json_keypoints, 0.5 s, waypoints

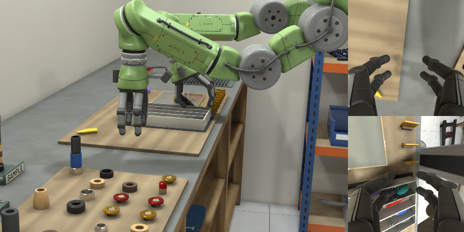R 397 -91 846, -45 -1 -89, -89 10 45, 42, tips 18 -29 147, 18 29 147, -18 29 146, -18 -29 147. L 543 236 870, 0 0 -100, 0 100 0, 63, tips 18 40 146, 18 -40 146, -18 -39 146, -18 39 146. Base. Camera 320 1562 1262, 9 -96 -26, -99 -10 3
{"right": {"points": [451.0, -89.3, 953.2, 424.5, -93.7, 832.2, 369.1, -87.3, 860.2], "thumb": [18.3, -29.5, 146.5], "index": [18.4, 29.0, 146.8], "middle": [-18.4, 29.0, 146.3], "ring": [-18.4, -28.8, 146.6]}, "left": {"points": [542.5, 236.4, 990.4, 543.1, 277.8, 870.3, 542.9, 194.6, 870.4], "thumb": [18.4, 39.6, 146.4], "index": [18.4, -39.6, 146.2], "middle": [-18.4, -39.2, 146.3], "ring": [-18.4, 39.3, 146.2]}, "base": [0.0, 0.0, 0.000]}

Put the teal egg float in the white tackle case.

{"right": {"points": [454.9, -89.4, 985.0, 427.4, -94.1, 864.2, 372.2, -87.6, 892.6], "thumb": [18.3, -29.3, 147.2], "index": [18.4, 29.8, 146.7], "middle": [-18.4, 28.7, 146.5], "ring": [-18.4, -28.3, 146.5]}, "left": {"points": [543.2, 236.4, 990.0, 543.7, 277.9, 869.9, 543.5, 194.6, 870.0], "thumb": [18.4, 40.4, 146.2], "index": [18.4, -39.9, 146.1], "middle": [-18.4, -39.3, 146.3], "ring": [-18.4, 39.4, 146.1]}}
